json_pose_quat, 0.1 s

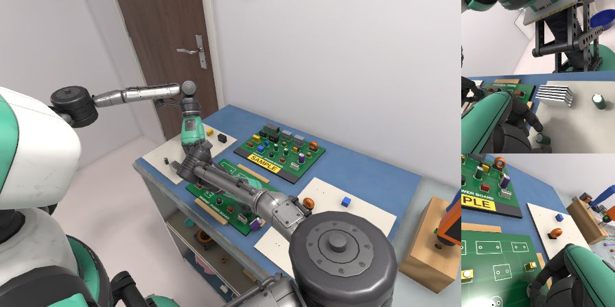R 493 -92 35, 3 -6 -100, 73 -68 6, 0, tips 15 43 120, 17 51 122, 7 45 63, -10 42 57, -22 42 51. L 529 197 43, 0 0 -100, 70 71 0, 10, tips 15 -29 125, 15 -64 125, 6 -44 74, -10 -40 66, -21 -39 60. Base. Camera 219 -349 551, 51 57 -64, 69 -72 -10
{"right": {"position": [0.493, -0.092, 0.035], "rotation": [0.031, 0.916, 0.400, 0.002], "gripper": 0.000, "thumb": [0.015, 0.043, 0.120], "index": [0.017, 0.051, 0.122], "middle": [0.007, 0.045, 0.063], "ring": [-0.010, 0.042, 0.057], "little": [-0.022, 0.042, 0.051]}, "left": {"position": [0.529, 0.197, 0.043], "rotation": [0.000, -0.381, -0.925, -0.001], "gripper": 0.010, "thumb": [0.015, -0.029, 0.125], "index": [0.015, -0.064, 0.125], "middle": [0.006, -0.044, 0.074], "ring": [-0.010, -0.040, 0.066], "little": [-0.021, -0.039, 0.060]}, "base": [0.000, 0.000, 0.000]}

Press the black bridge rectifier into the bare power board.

{"right": {"position": [0.492, -0.094, 0.026], "rotation": [0.031, 0.916, 0.400, -0.001], "thumb": [0.019, 0.065, 0.110], "index": [0.021, 0.030, 0.110], "ring": [-0.010, 0.043, 0.056]}, "left": {"position": [0.529, 0.196, 0.042], "index": [0.015, -0.065, 0.125], "middle": [0.006, -0.043, 0.074], "little": [-0.021, -0.039, 0.059]}, "base": [0.000, 0.000, -0.001]}
